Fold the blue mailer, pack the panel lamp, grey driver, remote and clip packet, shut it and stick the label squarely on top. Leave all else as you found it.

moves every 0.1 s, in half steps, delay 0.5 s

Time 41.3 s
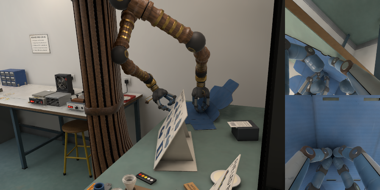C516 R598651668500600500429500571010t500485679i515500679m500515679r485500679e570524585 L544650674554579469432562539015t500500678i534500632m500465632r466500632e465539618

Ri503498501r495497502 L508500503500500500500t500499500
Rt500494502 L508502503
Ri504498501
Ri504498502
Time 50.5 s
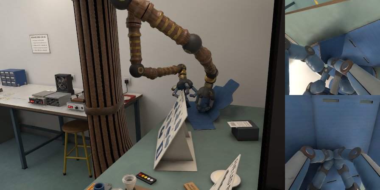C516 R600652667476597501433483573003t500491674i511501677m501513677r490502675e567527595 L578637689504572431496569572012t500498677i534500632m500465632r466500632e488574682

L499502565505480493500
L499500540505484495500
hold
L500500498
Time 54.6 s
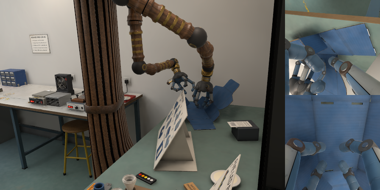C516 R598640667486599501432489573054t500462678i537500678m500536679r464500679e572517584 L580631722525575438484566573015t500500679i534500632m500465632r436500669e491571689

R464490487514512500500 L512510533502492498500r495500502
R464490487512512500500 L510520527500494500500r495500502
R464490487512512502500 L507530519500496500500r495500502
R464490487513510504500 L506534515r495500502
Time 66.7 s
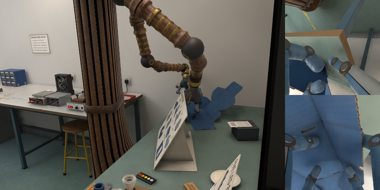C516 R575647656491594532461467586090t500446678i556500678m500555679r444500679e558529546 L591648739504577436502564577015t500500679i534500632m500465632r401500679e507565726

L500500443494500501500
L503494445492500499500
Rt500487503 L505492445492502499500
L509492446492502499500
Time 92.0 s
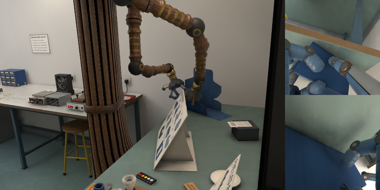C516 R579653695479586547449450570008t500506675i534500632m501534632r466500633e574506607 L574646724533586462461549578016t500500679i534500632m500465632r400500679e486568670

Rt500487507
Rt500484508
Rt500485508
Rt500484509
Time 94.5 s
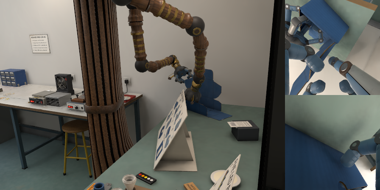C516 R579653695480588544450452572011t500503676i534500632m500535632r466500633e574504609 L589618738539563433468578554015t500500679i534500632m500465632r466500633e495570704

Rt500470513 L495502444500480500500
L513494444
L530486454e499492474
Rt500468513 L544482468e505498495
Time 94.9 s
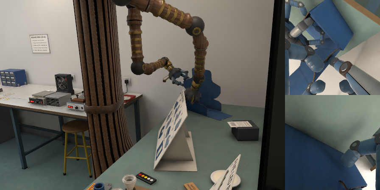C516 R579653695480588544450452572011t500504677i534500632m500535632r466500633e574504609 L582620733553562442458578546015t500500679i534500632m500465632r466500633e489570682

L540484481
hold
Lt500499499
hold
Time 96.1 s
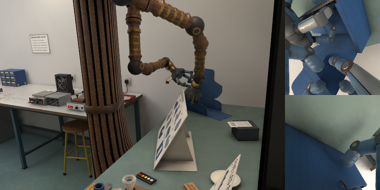C516 R579652695480587544450452572013t500502677i534500632m500535632r466500633e574504609 L588617717562563453450578538016t500501679i534500632m500465632r466500633e486566665

R501502494 L426496536517514518500e502504516
R501482494 L422496523521514521500t500501501e500500498
R501456494501500496500 L427498512523512521500
R499432494503498496500t500475508e530438480 L434498505526512517500
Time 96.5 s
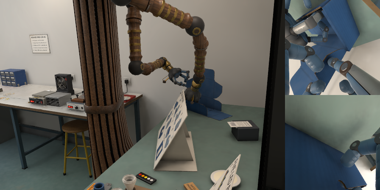C516 R579652695480587544450452572013t500502677i534500632m500535632r466500633e574504609 L583618727561562452451578539013t500498677i534500632m500465632r466500633e487568672

R499416492507498495500t500489503 L441500500530512510500
R498408488511498494500t500517495 L445500497531512504500
R498416472513498494500t500525492 L449500493533510502500
R497430450515498492500 L452502490533508502500
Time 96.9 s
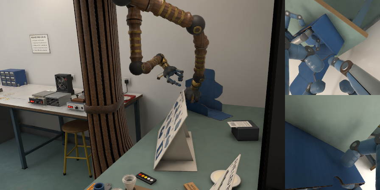C516 R580650695481588544450453572022t500493682i534500632m500535632r466500633e575501609 L568618737549574454447567552015t500500678i534500632m500465632r466500633e487569676

R501448429515498490500t500513494 L464502491526506500500e478478444
R505464417511500488500t500508496
R512480412507500491500
R521490412505500495500
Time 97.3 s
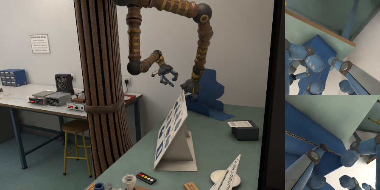C516 R580633693484586548447451569042t500473689i534500632m500535632r466500633e583486602 L555619738539586467448550569015t500500679i534500632m500465632r466500633e483567668

R529494415503500496500
R533496417
R535498417499500496500 L496498499
R539498418497502496500
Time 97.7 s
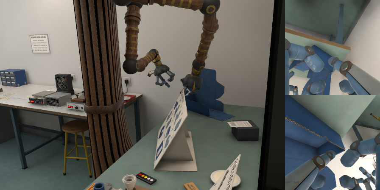C516 R581621679490582556443449565017t500497680i534500632m500535632r466500633e587477582 L548619738538590481451537579015t500500679i534500632m500465632r466500633e478563657

R532498437
R516498472
R501500496
hold
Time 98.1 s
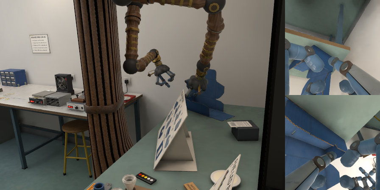C516 R586620663493581558441450563015t500500679i534500632m500535632r466500633e586476561 L548619738538591481451537579015t500500679i534500632m500465632r466500633e478563657

hold
hold
Lt500512504i494500502m500506502r506500502
Lt500513505
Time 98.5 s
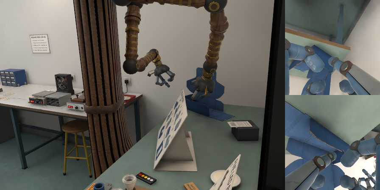C516 R594619647495582557441452564015t500500679i534500632m500535632r466500633e584476549 L548619738538591481451537579015t500500679i534500632m500465632r466500633e478563657

Lt500513504i494500502m500506502r506500502
Lt500513504i494500502m500506502r506500502
Lt500513503i494500502m500506502r506500502
Lt500510502i493500502m500507502r507500502
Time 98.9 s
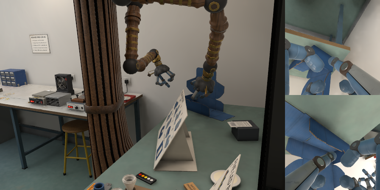C516 R594619648495582557441452564015t500500679i534500632m500535632r466500633e584476550 L548619738538591481451537579015t500500679i534500632m500465632r466500633e478563657

Li493500501m500507501r507500501
Lt500499499i493500501m500507501r507500501
Lt500497498i493500501m500507501r507500501
Lt500496498i493500501m500507501r507500501
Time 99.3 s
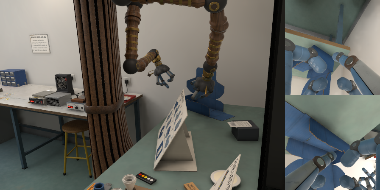C516 R594620648495582557441452564015t500500679i534500632m500535632r466500633e584476550 L548619738538591481451537579024t500516684i528500635m500472635r472500635e478563657

Lt500496497i493500501m500507501r507500501
Lt500496497i493500501m500507501r507500501
R498498498 L500498498t500496497i493500500m500507500r507500500
R499498492 L503498494502502500500t500495496i493499500m500507500r507500500 B500500503
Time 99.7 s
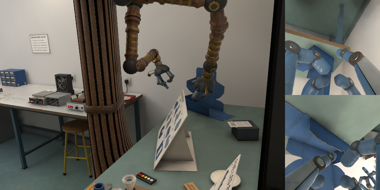C516 R594620648495582557441452564015t500500679i534500632m500535632r466500633e584476550 L548619738538591481451537579026t500525686i520500637m500479637r479500638e478563657

R500498482500504498500 L511500488502504500500t500495496i493499500m500507500r507499500 B500500508
R499500476500506500500 L516500484500504500500t500495497i493498500m500507500r507499500 B500501513
R497500472500506500500 L516500482500506500500i493498500m500507500r507498500 B500501515
R497500476 L514500484500506500500t500499499i493498500m500507500r507498500 B500501514
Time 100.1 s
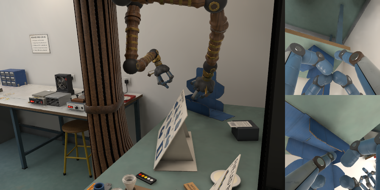C516 R594620648495582557441452564015t500500679i534500632m500535632r466500633e584476550 L548619738538591481451537579013t500519682i514501641m500487640r487500641e478563657

R498498484498502500500 L509498491i493498500m500507500r507498500 B501500510
R499498492498502500500 L504498496t500501500i493498500m500507500r507498500
Li493498500m500507500r507498500
R496500498 Lt500501501i493498500m500507500r507498500
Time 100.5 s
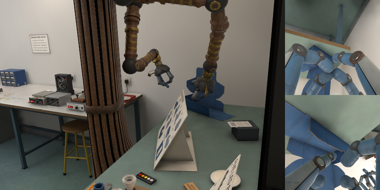C516 R594619647496582557441452564015t500500679i534500632m500535632r466500633e585475550 L548619737538591482451537579005t500513678i512502647m500489646r488502647e477563657

Lt500502502i493498500m500507500r507498500
Lt500502502i493498500m500507500r507498500
R498498500 Li493498500m500507500r507498500
Li493498500m500507500r507498500
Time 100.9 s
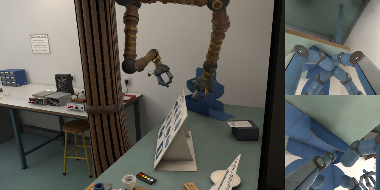C516 R594619648495583556440453565015t500500679i534500632m500535632r466500633e588474552 L548619738538591482450537579003t500512677i511502653m500490653r489502653e476563657

Li493497500m500507500r507497500
Li493497500m500507500r507497500
Li493497499m500507499r507497499
Li493497499m500507499r507497499
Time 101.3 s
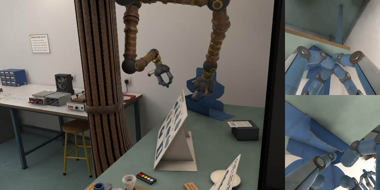C516 R594620648495582556440453565015t500500679i534500632m500535632r466500633e588474551 L548619738538591482450537579004t500514679i509502658m500491658r491502658e476563657

R498498500 Li493497499m500507499r507497500
R500498504502500498500 Li494497500m500507499r506497500
R505498508 Li495497501m500507500r504497501
R509496509504502496500 Li497497501m500505500r502497502
R511494513506504496500 Li498497502m500504501r501497502
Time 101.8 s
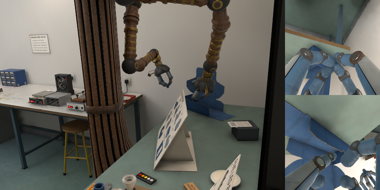C516 R594620648495582556440453565015t500500679i534500632m500535632r466500633e588474551 L548619738538591482450537579006t500516680i509503666m500490666r492503666e476563657

R515494515505504494500 Li500497502m500502501r500497502
R519494516505504492500 Li500498503m500502502r499498503
R524492520505504492500 Li502498503m500501502r499498503
R528492520507506489500e493522489 Li502499503m500500502r498499503
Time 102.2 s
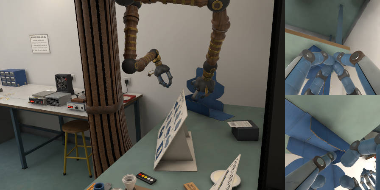C516 R595619649496582557440453564015t500500679i534500632m500535632r466500633e588475551 L548619738538591482450537579007t500517680i509503671m500490670r491503671e476563657

R530492520507506487500e491528485 Li504499503m500499503r497499503
R534492517507508487500e488530481 Lm500498503
R539490515505508486500e489528483
R541492513505510486500e489530485
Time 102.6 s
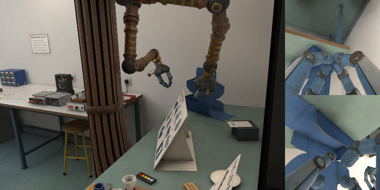C516 R599618652502580561439453564015t500500679i534500632m500535632r466500633e587477550 L548619738538591482450537579008t500516680i511501675m500488675r489501675e476563657

R543494511503510486500e487534483
R545494506501510486500e487534485
R546494500499512486500e484532481
R546498494497512486500e485536485
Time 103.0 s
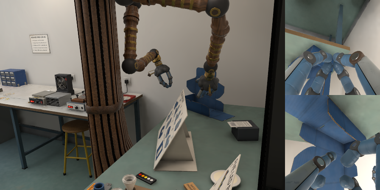C516 R607617657512576564438455565015t500500679i534500632m500535632r466500633e586481548 L548619738538591482450537579010t500515679i514500678m500486679r486500678e476563657

R547500488495512486500e483536483
R543502484493512489500e481538484
R541504481491512491500e481538484
R536508475489512493500e481538486
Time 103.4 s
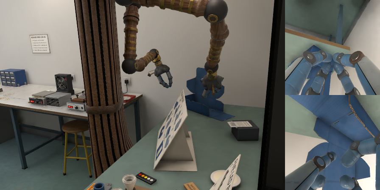C516 R617615658523574564439460568015t500500679i534500632m500535632r466500633e583487544 L548619738538591482450537579010t500515679i515500678m500485679r486500678e476563657

R530512471488510495500e479538486
R523514468486508499500e477538486
R517516466486508503500e477538488
R511518465486506505500e479536490
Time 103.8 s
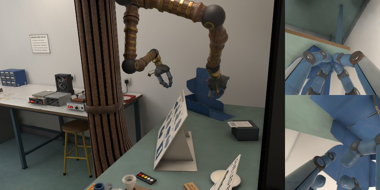C516 R629616655536574557442469576015t500500679i534500632m500535632r466500633e580494541 L548619738538591482450537579010t500515679i515500678m500485679r486500678e476563657

R501520466487502507500e479534490
R495518468487500509500e477534490
R490518471489498513500e477534492
R482518475491496515500e477532494
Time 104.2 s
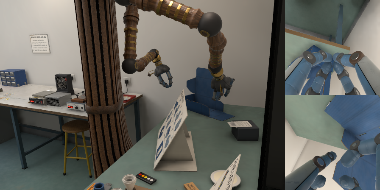C516 R636619648541578547447478582015t500500679i534500632m500535632r466500633e575502537 L548619738538591482450537579010t500515679i515500678m500485679r486500678e476563657

R476516478493494517500e477532494
R472512482495490518500e478530496
R469508487499488518500e478528496
R467504493501488518500e480526498
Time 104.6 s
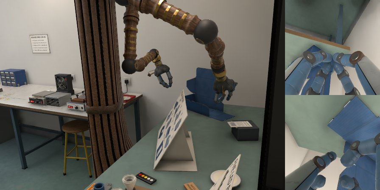C516 R636624641536585539449483585015t500500679i534500632m500535632r466500633e570510534 L548619738538591482450537579010t500515679i515500678m500485679r486500678e476563657

R466502497503486518500e480528500
R466498501507486517500e480526500
R466492503511486515500e482524499
R466488505513486515500e480524500
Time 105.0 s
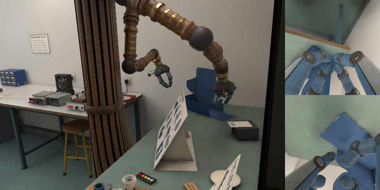C516 R630627636522590537447479582015t500500679i534500632m500535632r466500633e564517532 L548619738538591482450537579010t500515679i515500678m500485679r486500678e476563657

R470486506513486513500e482522501
R473484508515486511500e484522503
R475482510515486511500e484520503
R475480510515488509500
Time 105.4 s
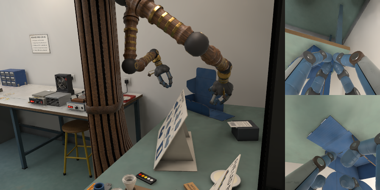C516 R622628636506590542442468575015t500500679i534500632m500535632r466500633e559522531 L548619738538591482450537579010t500515679i515500678m500485679r486500678e476563657

R479480510517488507500
R483480507517490507500
R485482507514492505500
R489482507512492503500
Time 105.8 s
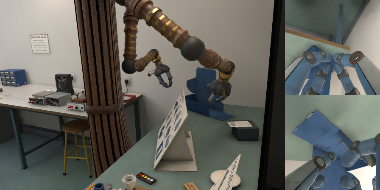C516 R617625637494586550439457566015t500500679i534500632m500535632r466500633e555527530 L548619738538591482450537579010t500515679i515500678m500485679r486500678e476563657

R489484507510494503500
R490488505508496501500
R492490503506496502500
R496492502504498502500
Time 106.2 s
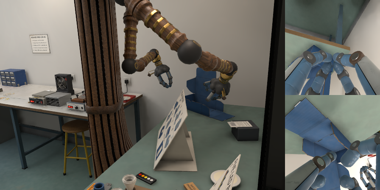C516 R612620640484578560436445554015t500500679i534500632m500535632r466500633e551531530 L548619738538591482450537579010t500515679i515500678m500485679r486500678e476563657

R498496502
hold
hold
hold
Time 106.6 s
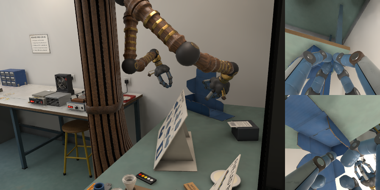C516 R610617641480573565435441547015t500500679i534500632m500535632r466500633e549533529 L548619738538591482450537579010t500515679i515500678m500485679r486500678e476563657

R498498498
R496498494 L500500498 B500500502
R495498488 L503500494500502500500 B501501505
R495498482500504500500 L505498488500504500500 B502501508
R492498477500506500500 L509498485500506500500 B503501511
R490500471500506500500 L511500481500506500500 B504502514
R490500465500506500500e478498471 L513500477500506500500 B504502516
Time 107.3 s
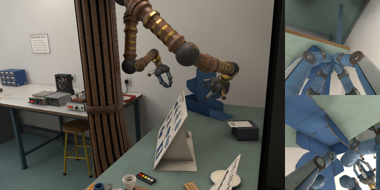C516 R609616641479572566435440546015t500500679i534500632m500535632r466500633e549533530 L548619738538591482450537579010t500515679i515500678m500485679r486500678e476563657

R488498461500506500500e476498467 L515500475500506500500 B504502518
R488498454500508500500e471500465 L515500473500508500500 B505502521
R485498452500508500500e467502465 L515500472500510498500 B505503522
R488498452500508500500e466500464 L516500472498508498500 B505503522
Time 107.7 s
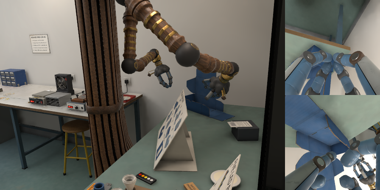C516 R609616641480572566435440546015t500500679i534500632m500535632r466500633e549534528 L548619737538591482451536579010t500515679i515500678m500485679r486500678e475563658

R487500452500508500500e466500464 L516500470498508500500 B505503522
R487498454500508500500 L517498470500510500500 B505503522
R486498455500508500500 L515498473500508500500 B505503520
R489498459500506500500 L514500475500506500500 B505502519
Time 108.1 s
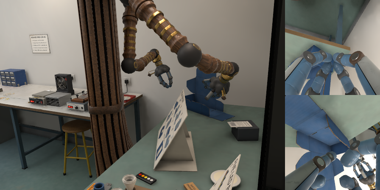C516 R609616641480572566435440546015t500500679i534500632m500535632r466500633e551534526 L549619737537591482450536579010t500515679i515500678m500485679r486500678e475562658

R489500463500506502500 L514500477500506500500e500496494 B504502517
R491500467500506502500 L512500481500506500500 B503502515
R493498475500504500500 L507500487500506498500 B503501512
R492498483498502500500 L505500491 B503501510
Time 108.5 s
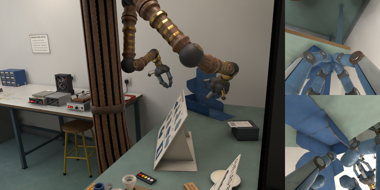C516 R609616641480572566434440546015t500500679i534500632m500535632r466500633e553534525 L548619737538591482450536579010t500515679i515500678m500485679r486500678e474561658

R493498489498502500500 L503500494500502500500 B502501506
R497498496 L500500498 B500500503
hold
L496498499
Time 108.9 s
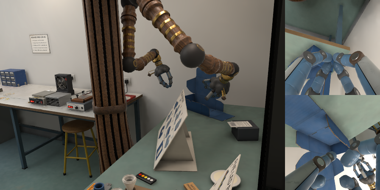C516 R609616641480572567435439546015t500500679i534500632m500535632r466500633e553534524 L548619737537591482450536579010t500515679i515500678m500485679r486500678e474560658

hold
hold
hold
L498500502
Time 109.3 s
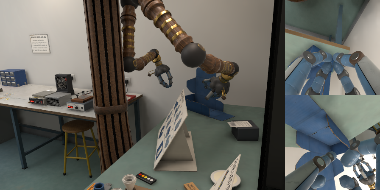C516 R609616641480572566434440546015t500500679i534500632m500535632r466500633e554534524 L548619738538591482450536579010t500515679i515500678m500485679r486500678e474560658

Le515498494
Le526496489
hold
hold
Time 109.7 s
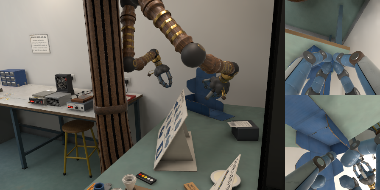C516 R609616641479572566434440546015t500500679i534500632m500535632r466500633e555534524 L548619737538591482450536579010t500515679i515500678m500485679r486500678e474560658

hold
hold
R496498497 B500500501
R495498491500502500500 B501500504
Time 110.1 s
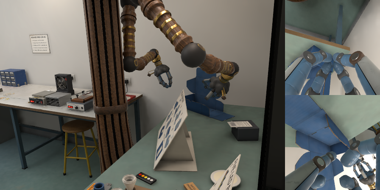C516 R609616641479572566434440546015t500500679i534500632m500535632r466500633e555534524 L548619737538591482450536579010t500515679i515500678m500485679r486500678e477559656

R494498483500504500500 B502501507
R493498479500504500500 B503501510
R490500472500504500500 B504502513
R487500466500506500500 B504502516
R486498461500508500500 B505502518
